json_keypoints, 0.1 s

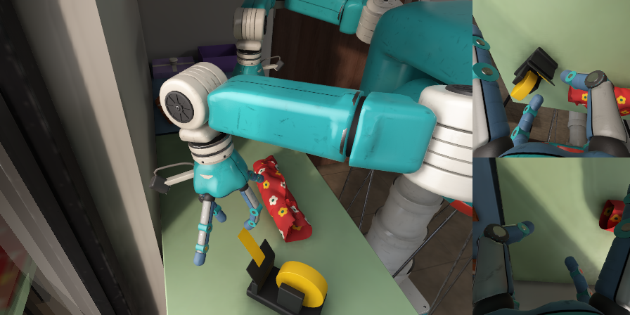R 402 -268 127, 1 0 -100, 65 76 1, 60, tips 0 -37 123, 96 0 108, 0 37 123, -96 0 109. L 544 119 148, -19 18 -97, 67 -69 -26, 36, tips 0 25 123, 92 0 112, 0 -25 123, -96 0 109. Camera 628 428 528, -21 -76 -62, -96 27 1
{"right": {"points": [401.4, -269.1, 246.9, 376.2, -298.9, 126.6, 427.9, -238.1, 127.2], "thumb": [0.0, -36.6, 123.1], "index": [96.3, 0.0, 108.2], "middle": [0.0, 36.6, 123.3], "ring": [-95.9, 0.0, 108.9]}, "left": {"points": [566.4, 97.2, 263.6, 562.5, 99.2, 140.5, 524.7, 138.1, 155.1], "thumb": [0.0, 24.8, 123.2], "index": [92.4, 0.0, 111.9], "middle": [0.0, -24.7, 122.9], "ring": [-96.3, 0.0, 108.5]}}

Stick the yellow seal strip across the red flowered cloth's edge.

{"right": {"points": [401.6, -269.1, 246.6, 376.4, -298.8, 126.3, 428.1, -238.1, 126.9], "thumb": [0.0, -36.3, 123.3], "index": [95.7, 0.0, 108.7], "middle": [0.0, 36.9, 123.6], "ring": [-95.7, 0.0, 109.2]}, "left": {"points": [565.0, 97.9, 260.9, 561.1, 99.8, 137.7, 523.3, 138.7, 152.3], "thumb": [0.0, 24.7, 123.1], "index": [95.2, 0.0, 109.1], "middle": [0.0, -25.0, 123.0], "ring": [-95.4, 0.0, 109.1]}}
